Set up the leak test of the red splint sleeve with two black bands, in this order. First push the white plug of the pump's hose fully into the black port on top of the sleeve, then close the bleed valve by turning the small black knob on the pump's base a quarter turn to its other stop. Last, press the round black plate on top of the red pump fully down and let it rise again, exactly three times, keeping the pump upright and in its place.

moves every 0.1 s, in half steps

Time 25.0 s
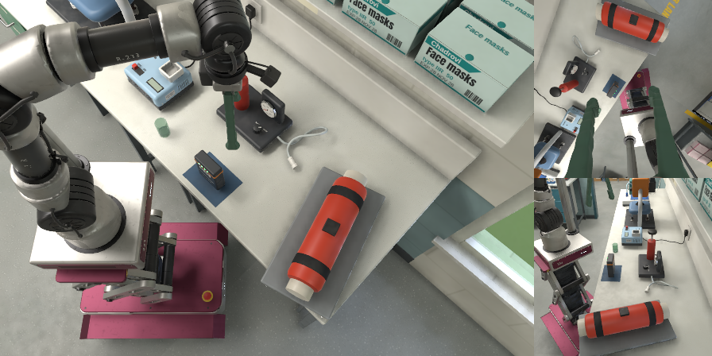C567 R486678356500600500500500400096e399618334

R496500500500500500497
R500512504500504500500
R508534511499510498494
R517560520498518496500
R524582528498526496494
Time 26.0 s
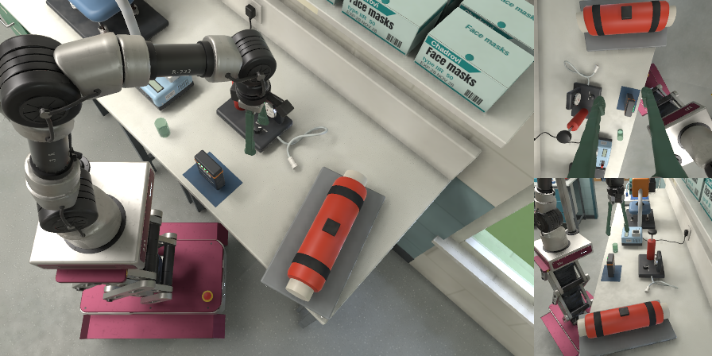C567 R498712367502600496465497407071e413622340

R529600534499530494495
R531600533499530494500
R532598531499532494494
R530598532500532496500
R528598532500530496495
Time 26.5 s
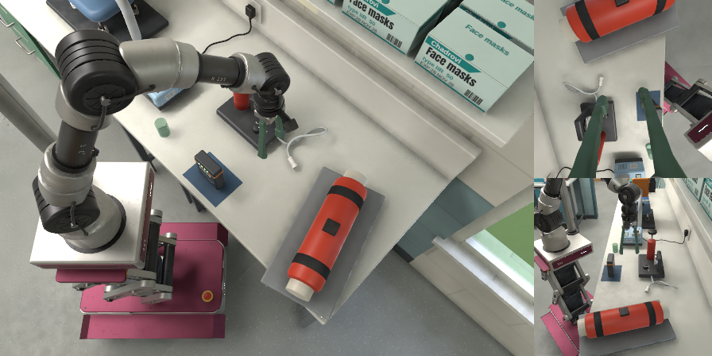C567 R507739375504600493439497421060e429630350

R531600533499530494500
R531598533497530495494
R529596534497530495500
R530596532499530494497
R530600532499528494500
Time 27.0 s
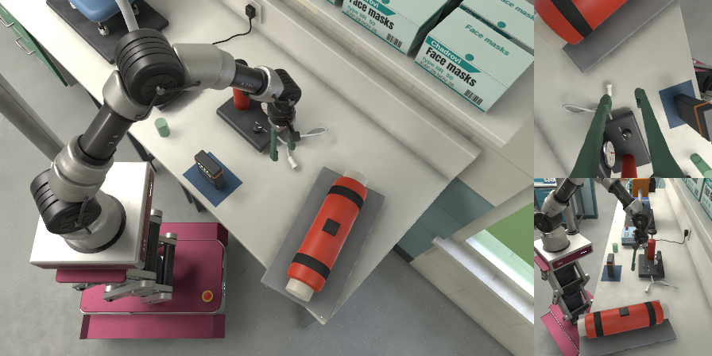C567 R517769385506599489418498443046e445645366

R530598532500522496500
R528598532500518496500
R527592529501512497500
R522576525501506497500
R516554517501504497497
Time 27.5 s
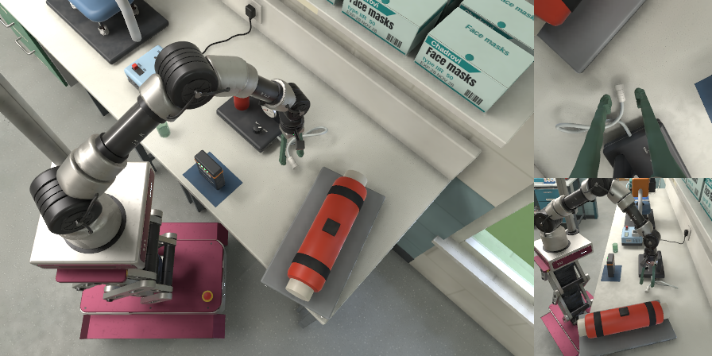C567 R525793393505599487411499454046e457666378

R507528510501500497497
R499508503
hold
hold
R497498499
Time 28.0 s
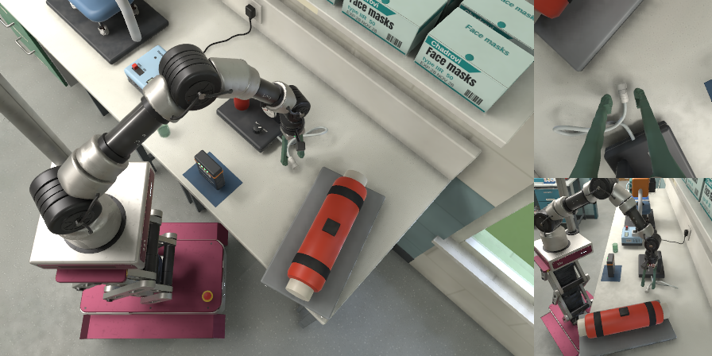C567 R526796393506599488411500454043e458669379

hold
hold
hold
hold
hold
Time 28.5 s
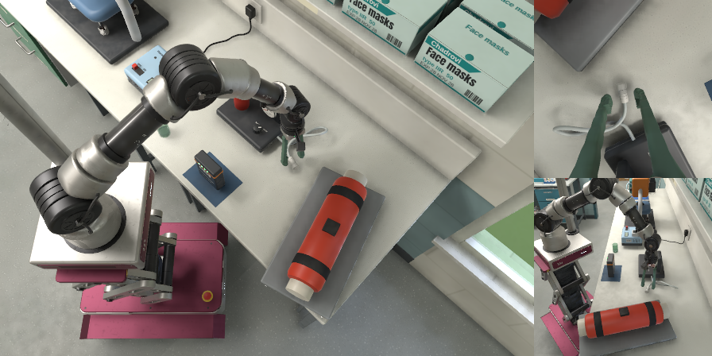C567 R526796393506599488411500454043e458669379

R495496498
R493496499
hold
hold
hold
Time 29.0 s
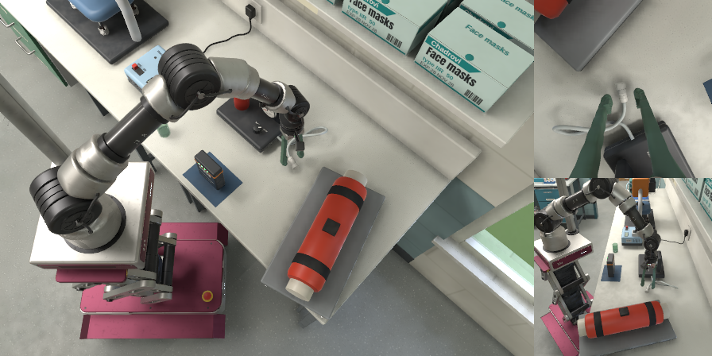C567 R525795393507599488411500454043e458669379

R497500499
R497504499500500500496
R496508497
R496510497
R496508497
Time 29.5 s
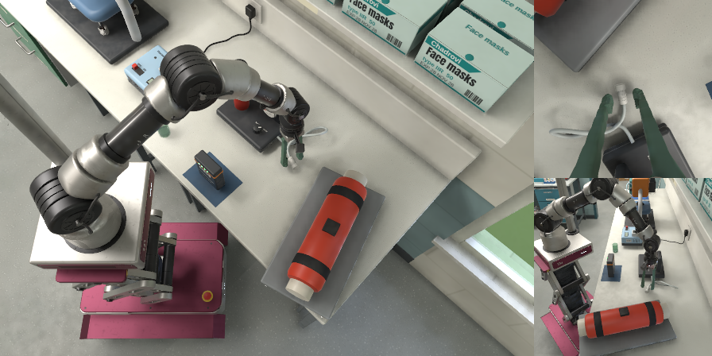C567 R525797393506599488411500454039e459670379

R496508497500500500497
R497508499
R497510499
R496510500
R496510500
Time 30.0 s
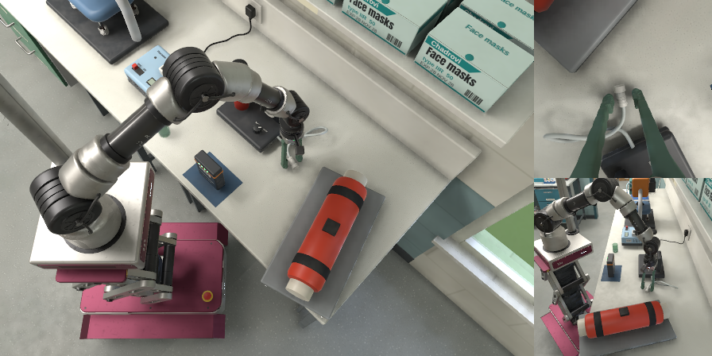C567 R525801393506599488411500454036e460672379

R496508500
R497508499
R497508499
R496498497
R497498499
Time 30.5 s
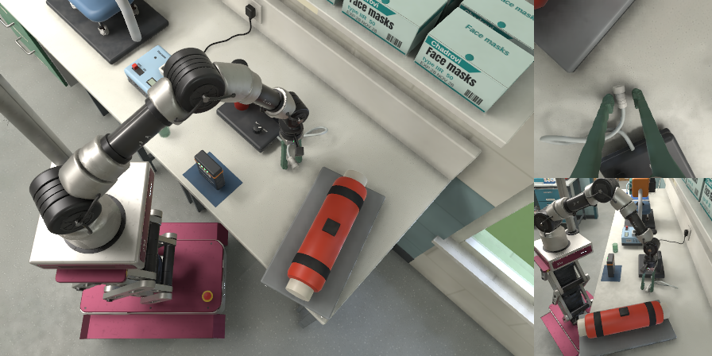C567 R525802392506599488411500454036e460673380

hold
hold
hold
hold
R501498502500498500494
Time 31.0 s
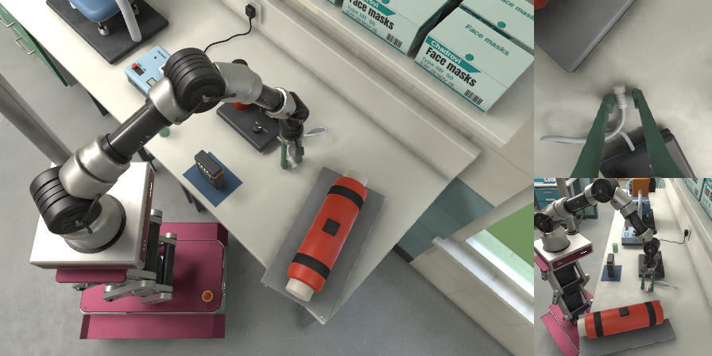C567 R525802392506599488411500454036e460673380

R503498501500498500490
R502498499499500498465
hold
hold
R498496501500502500500
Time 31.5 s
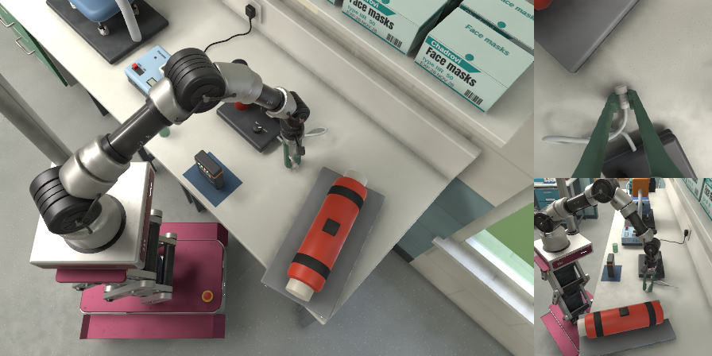C567 R526802393506599487411500454016e460673380

R499488498500508500500
R499480494500516500500
R497470490502526499500
R498466488502534499500
R502472483502538499500
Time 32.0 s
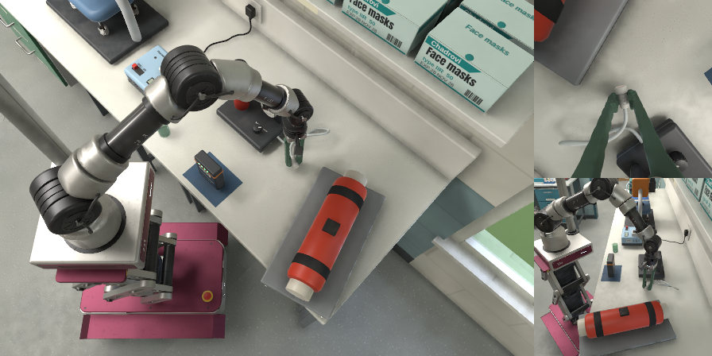C567 R527795390504599487403501474016e459670379

R504480478502538499500
R505482475504538498500
R505484475505538497500
R505484475505538497500
R504486473505538497500
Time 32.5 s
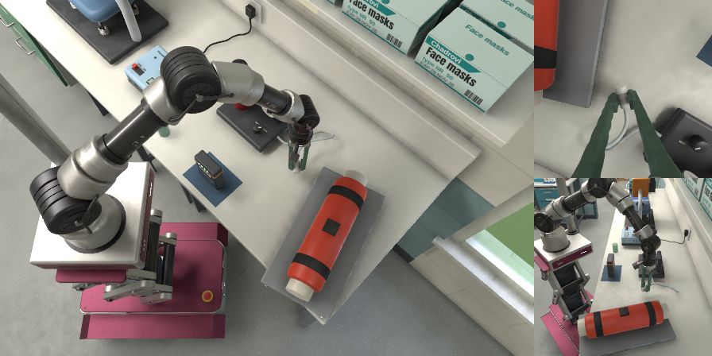C567 R529791384502600490401503510016e459668376

R504486473503538496500
R505484475503538496500
R503484476505538497500
R505484475505540497500
R507484474505540497500
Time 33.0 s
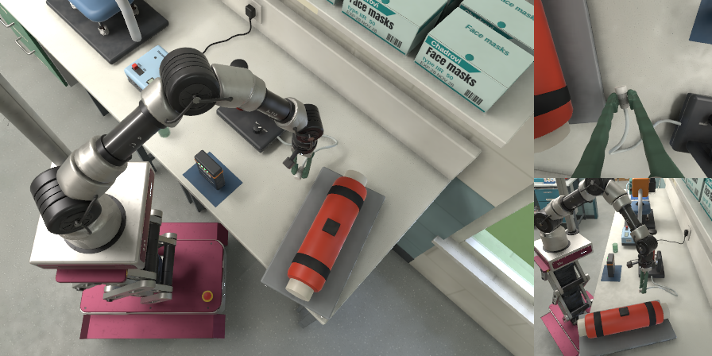C567 R531788377501600494410504544016e459665373

R505484475504538495500
R503486476503538496500
R505484475503538496500
R505484475505538497500
R505484475505540497500
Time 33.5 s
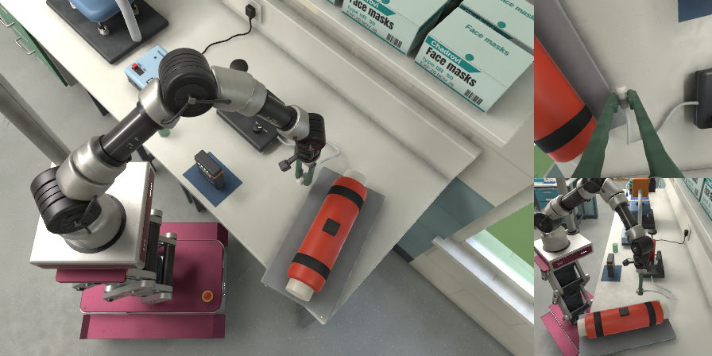C567 R533784370503600498432504573016e458663371

R505486475505538497500
R505486475504538495500
R507484474504538495500
R505482475503538494500
R506480472506538490500
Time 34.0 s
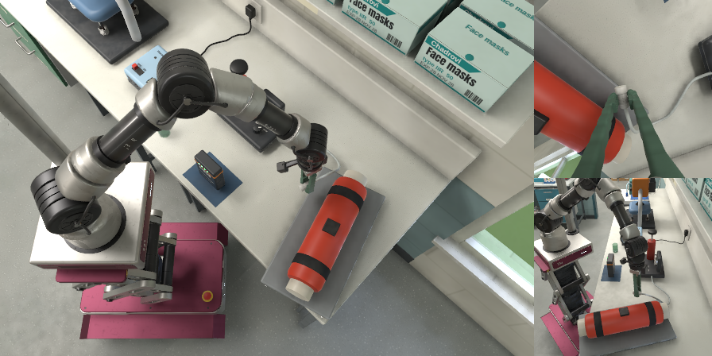C567 R535781364507600501461502592016e458660368

R507480474506534486500
R509476470507530478500
R510474472506526472500
R508474473506522468500
R508474476505518463500
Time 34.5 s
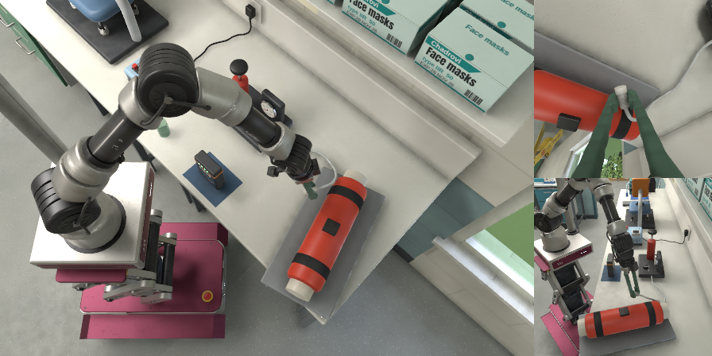C567 R538775357530595503484501599015e452651363

R508474477505514463500
R508474476504512464500
R508476476504510464500
R508476476504510464500e534506380
R509476475505508463500e538522387
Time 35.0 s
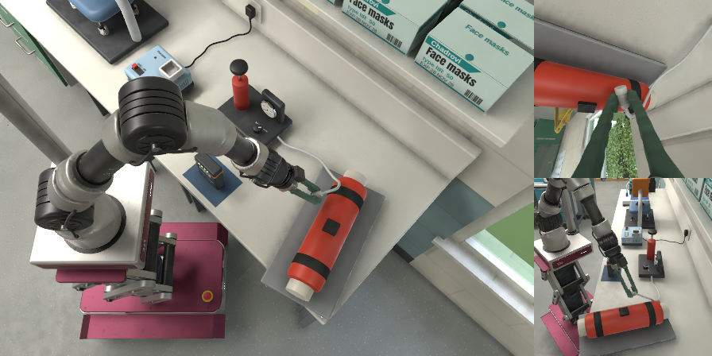C567 R540769351560580502495502600015e450642338

R510478477507504462500e541534406
R511478478506502460500
R513478477505500459500
R512482476505500459500e552564427
R512484476504498460500e555576416
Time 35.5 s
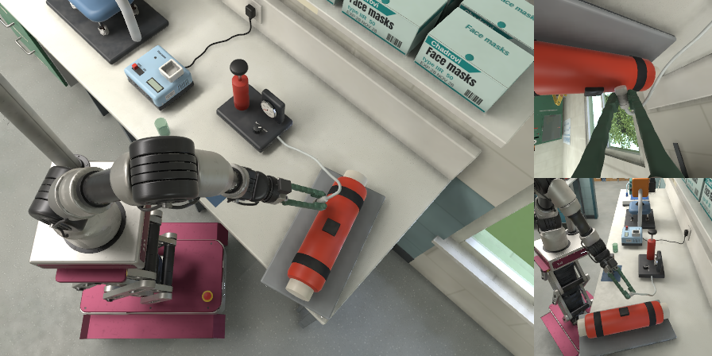C567 R543764345582558504495500600015e456648317

R513484473504496460500e554584417
R514484467503496458500e552596414
R518490457505496459500e546602415
R521494446505496461500e538598426
R520498444504498469500e526590430
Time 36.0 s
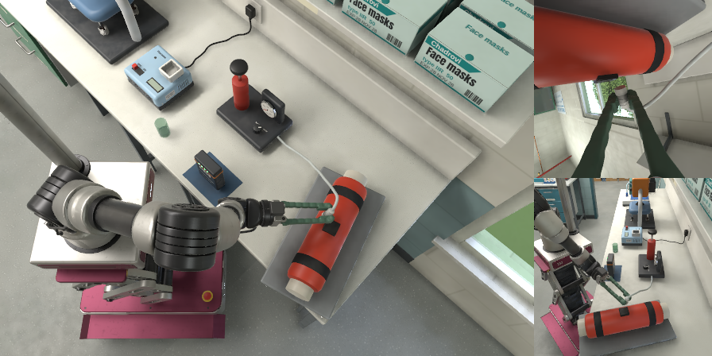C567 R548762335597524510490501599015e464666295

R516500453504498478500e515580433
R511500465504500486500e510562450
Re510536481
hold
hold
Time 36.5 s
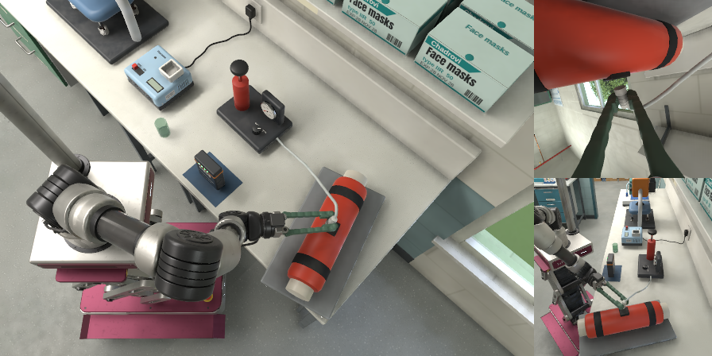C567 R549762331598516511488501599015e464675285

hold
R505500488505502493500
R507504487508504485500
R509506486511504478500
R509508486513502477500
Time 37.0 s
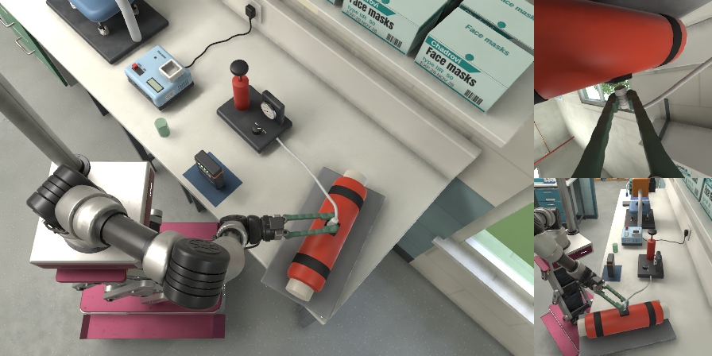C567 R551763330599505512489499599015e466682282

R507506487510502481500
R505504488509504486500
hold
R503500492504502495500
hold
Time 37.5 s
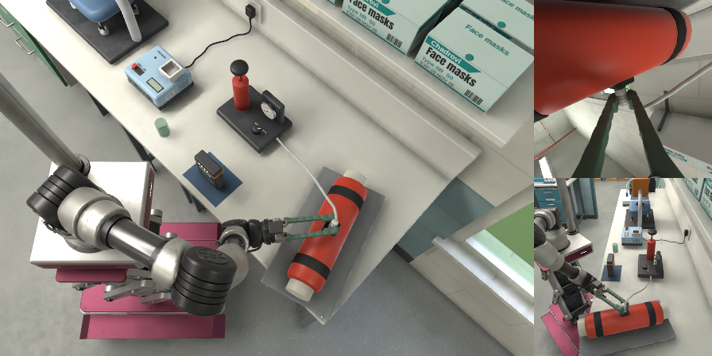C567 R551764329599496511489496599015e469692281

hold
R503498492
hold
hold
R501498493505502502500
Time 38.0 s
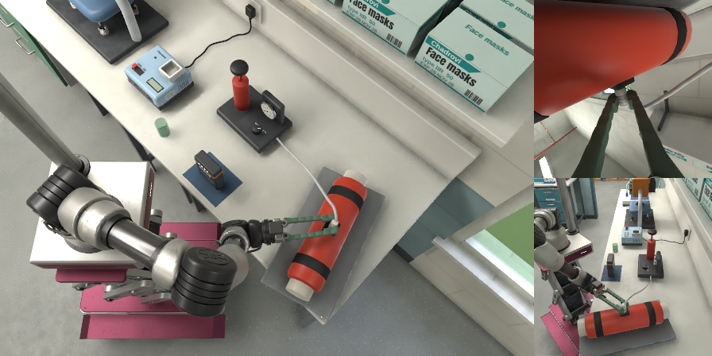C567 R551764329599496511488496599015e469692280

R501500493508502503500
R501502493
R501508493
R503512492
R503516492
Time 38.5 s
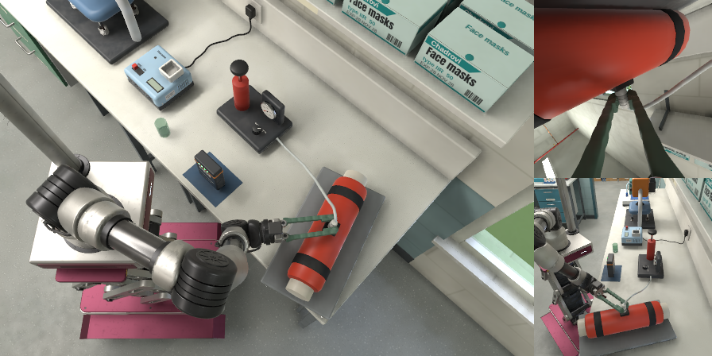C567 R551765330599495511488494599015e469693280

R501524493
R501532493
R501538493
R501544493
R501546493e514530513
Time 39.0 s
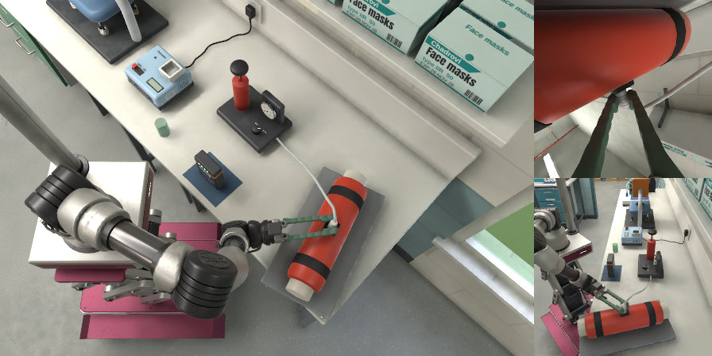C567 R551765330599492511489494599015e470697280

R500544491
hold
hold
R501530493
R501516493
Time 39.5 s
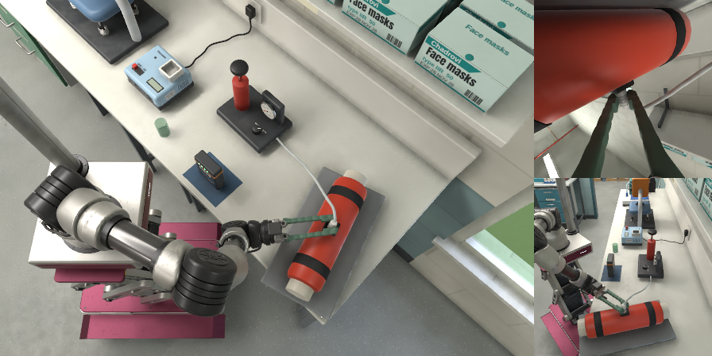C567 R551765330599493511488494599015e470696281

R501506493
R500500491
R500496491
R500494491
hold
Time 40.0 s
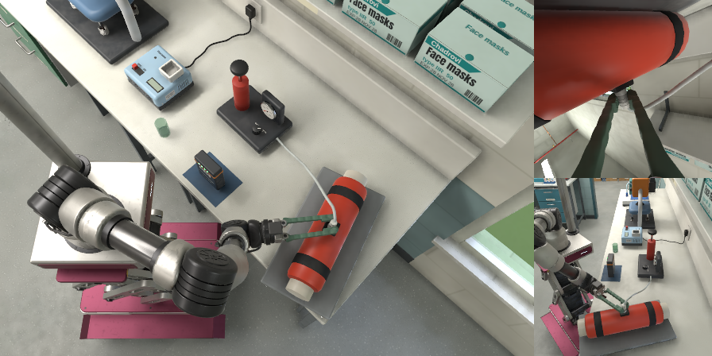C567 R551765330599497512488494599015e469693280

hold
R495496498500500500500
hold
R496496497502502499500
hold
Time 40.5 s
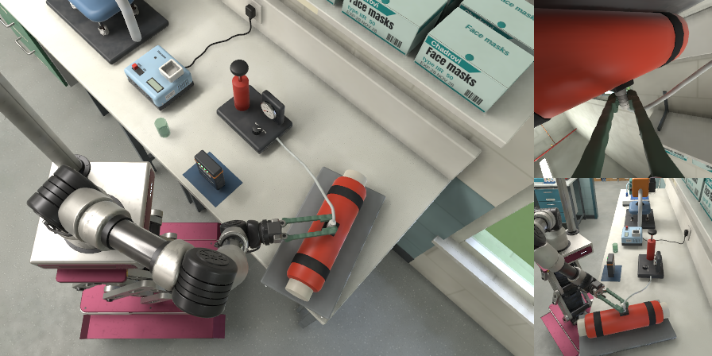C567 R550765330599496512488495599015e469693280

R497496499500500500500
R496496500500500500500
hold
hold
hold
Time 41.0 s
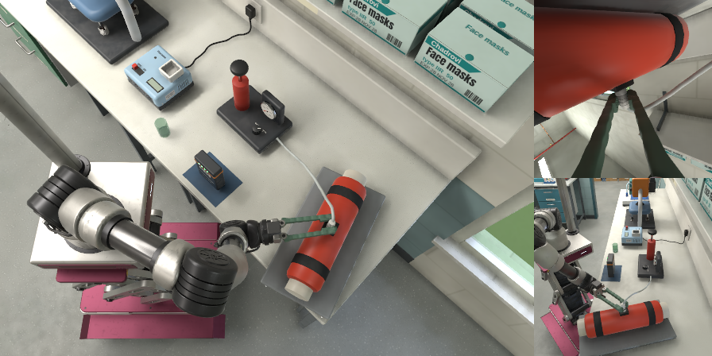C567 R550765330599496512488496599015e469693280

R499498498503500501523
hold
hold
hold
R487502500502504504500
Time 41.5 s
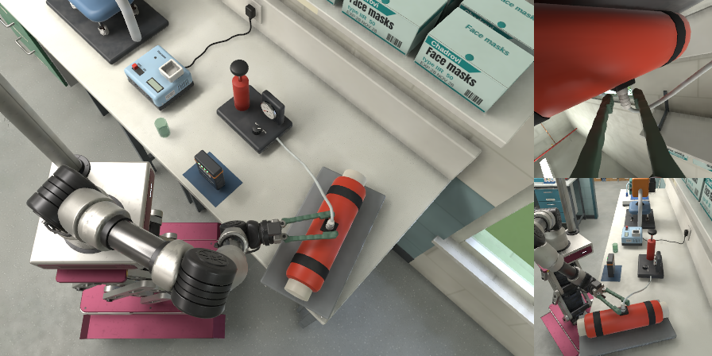C567 R550765329599496512488495599038e469692280

R467498493500506509500
R443494494493508517500
R423490509489506526500
R423486529490504532500e486422534
R437480547492500536500e483408550
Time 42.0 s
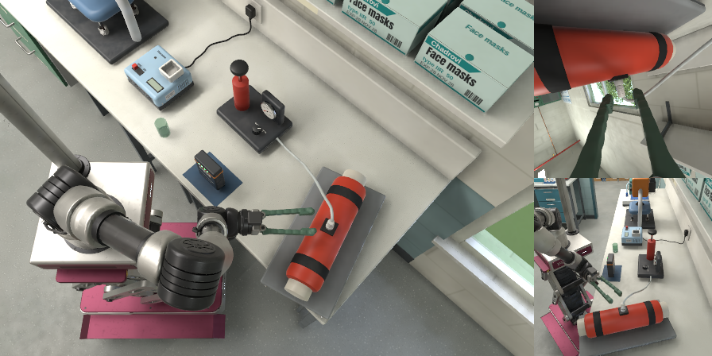C567 R536763330599515506494499600038e465679282

R449478563493496538500e474400559
R455476569495494539500e464396564
R457480568495490537500e458402565
R460480566491486534500e453412561
R463484563487480532500e456430553
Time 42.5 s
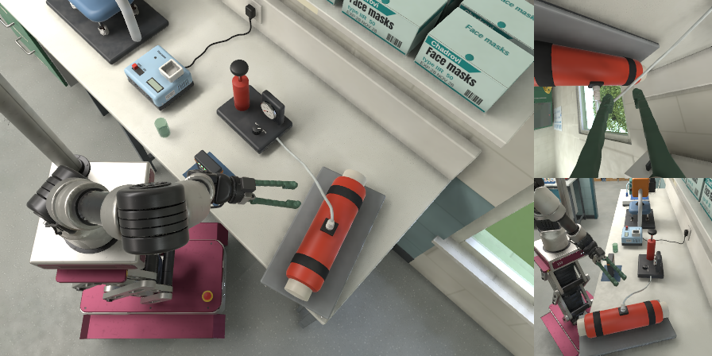C567 R523757349586550511485503599038e453651299

R466490559484476526500
R472494551483472518500
R477500546482468514500
R482502539482466509500
R486504533483466507500
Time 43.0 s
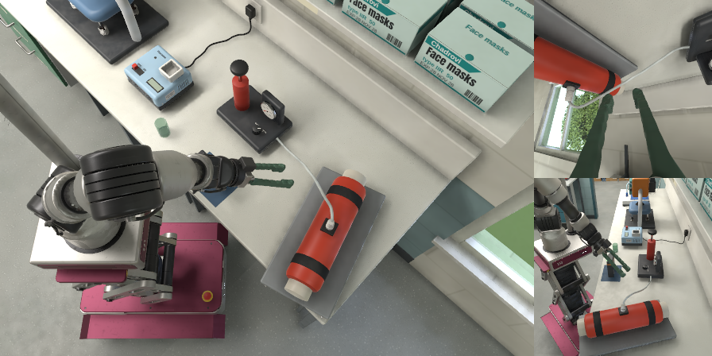C567 R517757362573564524458515589038e443639308

R486504530482466505503
R485506531484466504500
R485506531484466504500
R486506530483466502500
R488504529483466502500
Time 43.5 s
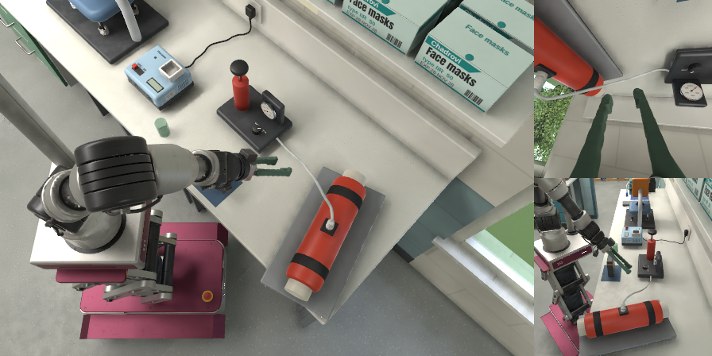C567 R514759370562571534432526568041e441637310

R486506530483466502500
R486506530483466502500
R485506528484466504500
R486504530482466505500
R486506530481466503500
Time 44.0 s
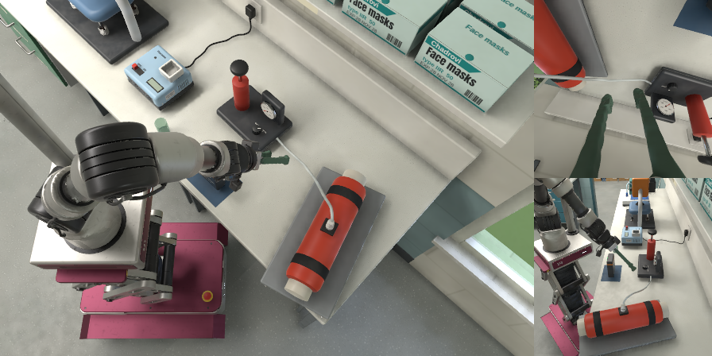C567 R512761378547579540413533538041e441636315

R485506531483466502503
R485504528484466504500
R485504528484466504500
R485506528483466502500
R485506528483466502500
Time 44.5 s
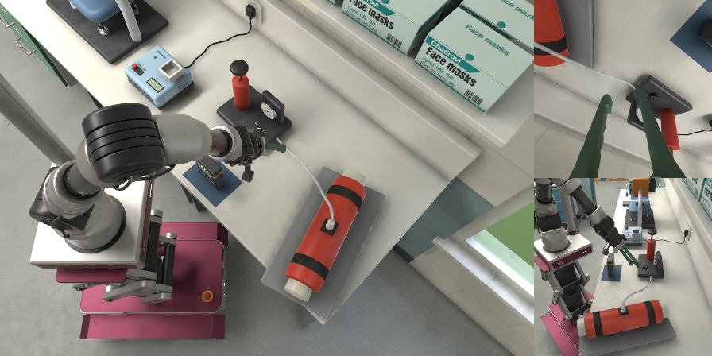C567 R509763385532586539406533503044e442636323

R486506530483466502500
R485506528483468502500
R485506528483468502500
R485504528483466502500e543532525
R485506528481466503500e544536524
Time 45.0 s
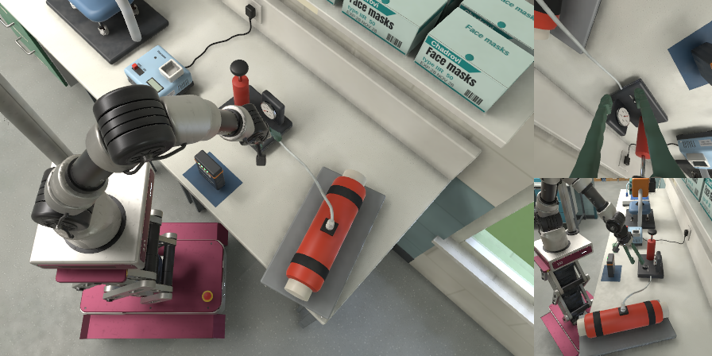C567 R506765392519592533409529472044e445637331

R485506528481466503503e544538527
R485506528483466502500e544538529
R485504528484466504500
R487506527484468504500
R487508527483468502500
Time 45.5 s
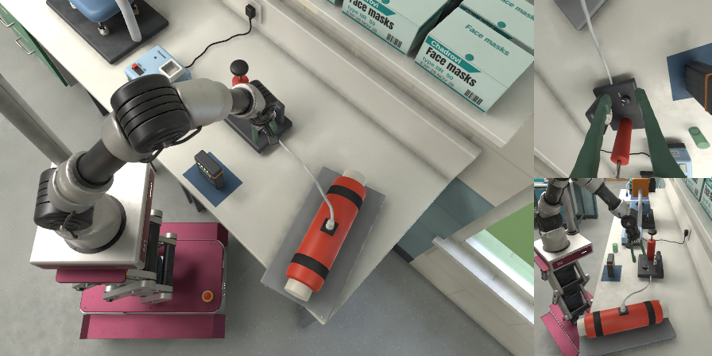C567 R503767400506598520424518438047e449642340

R485506528483466502500
R484504526483466502500
R486506525483466502500
R487512527483466502500
R485524531485466501500
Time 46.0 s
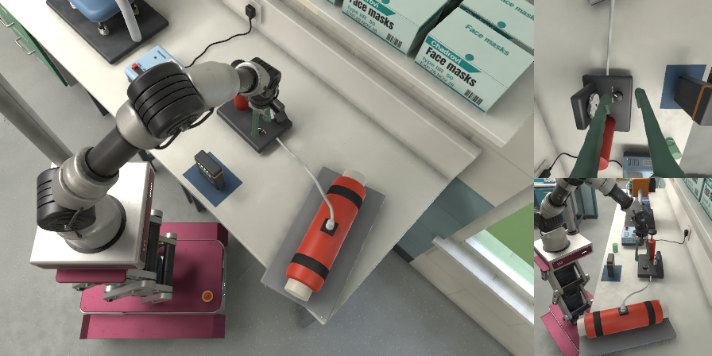C567 R500769407499600505447504415047e453647350

R483538536488464499500
R485556540492466497500
R486560537496470497500
R487550527499478498500
R491530516501486497500e533548512
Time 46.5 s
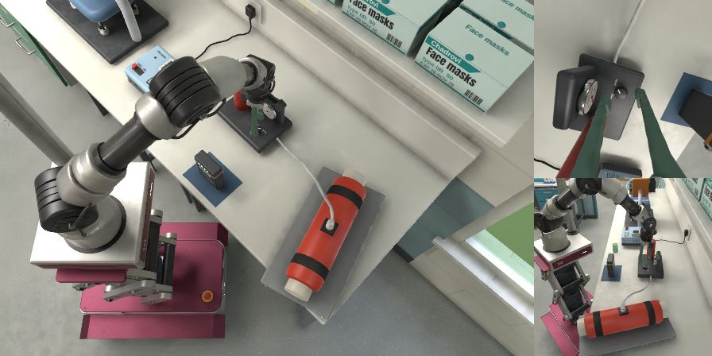C567 R497783416499600499472499404047e459658361

R495510507e527536499
R496500502
hold
hold
R493510504500500500497
R492520506
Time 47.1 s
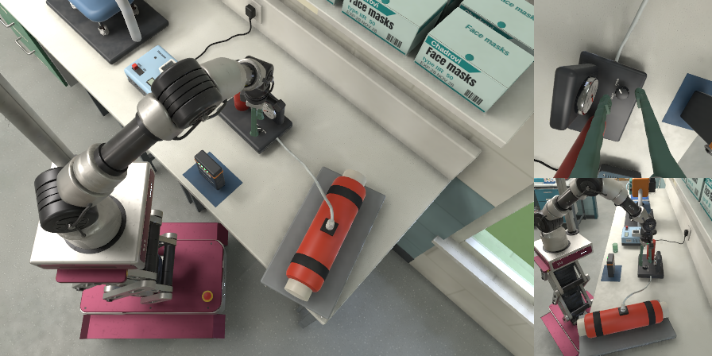C567 R497785417500600500473500404047e460659362

R494526506
R496526505
R496522500
R497518499
R496512500
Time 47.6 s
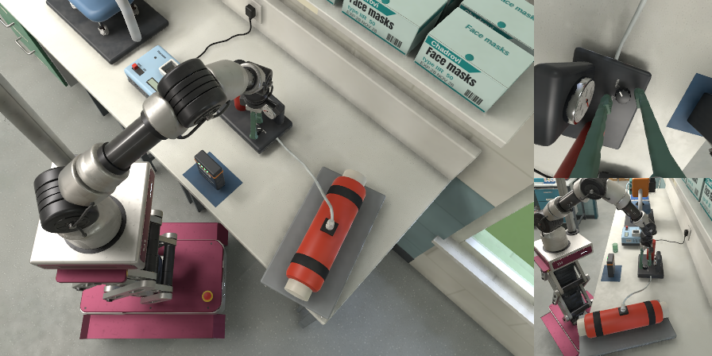C567 R497791418500600500473500404044e461663365

hold
hold
R497496499500500500460
R497498499500500500460
R498498501499500498460
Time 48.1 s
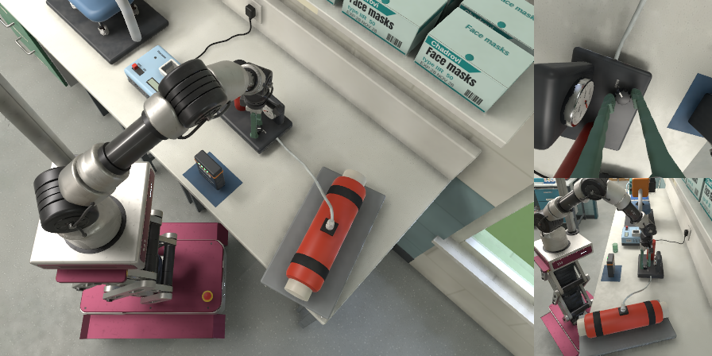C567 R497792418500600500473500404028e462663365

hold
R496498502500496500500
R496498502500478500500
R496498502502456499500
R496498502502434499500
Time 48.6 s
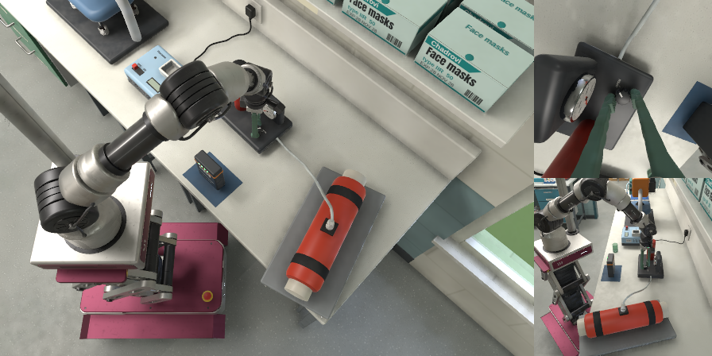C567 R497792418500600500489500401028e462664364

R496498502502418499500e540542470
R496498502502408499500
R496498502502404499500
R496498505502404499500e542550464
R496498505502408499500
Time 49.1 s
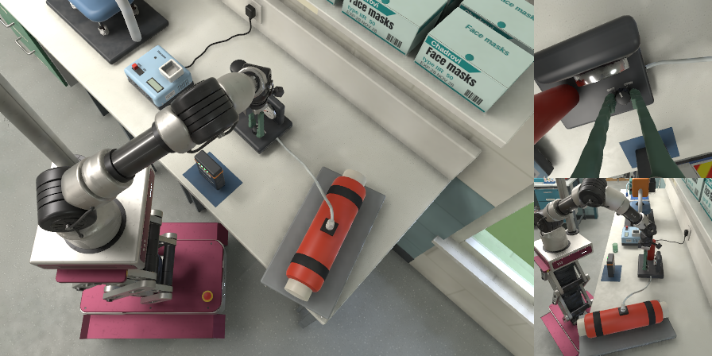C567 R497792417500600499566499425028e468668357

R496498505502418499500
R496498505502430499500
R496498505503446501500
R494498506503462501500
R494498506503474501500
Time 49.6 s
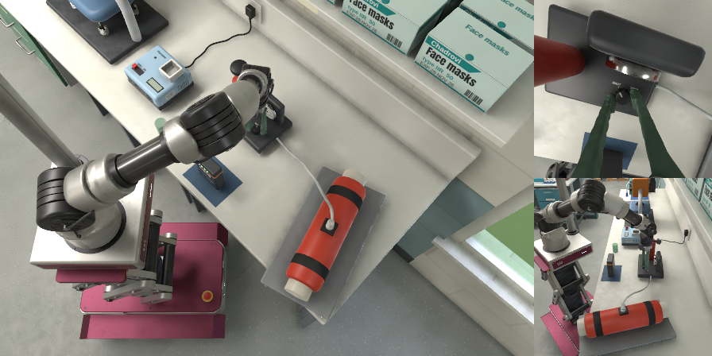C567 R497792417500600499596499473028e471672353

R494498506503484501500
hold
hold
R496498497500500500500
hold
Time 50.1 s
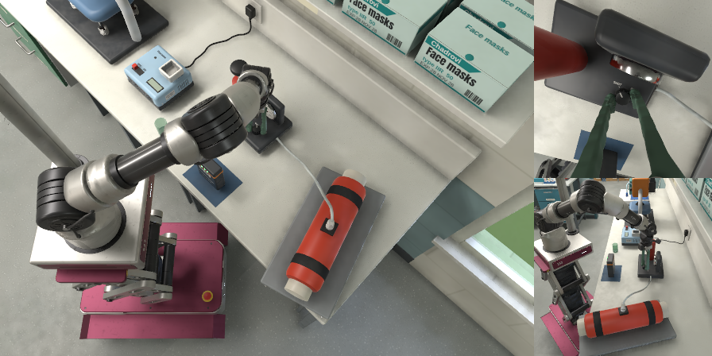C567 R497792417500600500597500477028e472672352

hold
hold
R497498499500500500516
hold
hold
